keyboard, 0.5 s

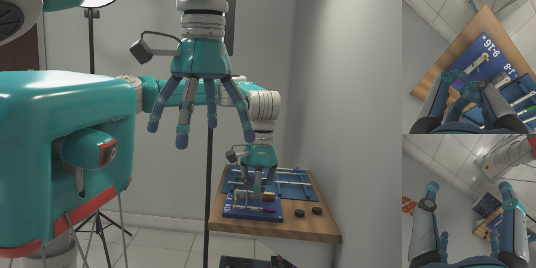R 1 98 484, 0 100 0, 29 0 96, 126, tips 0 -73 123, 72 0 123, 0 72 123, -72 0 123. L 144 309 774, 1 100 0, -99 1 16, 0, tips 0 -12 105, 15 0 123, 0 16 78, -15 0 123. Base. Camera 355, 1 21 98, 100 -3 0

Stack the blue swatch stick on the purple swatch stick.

L> d47 r13 w96 e1 thumb 0 0 1
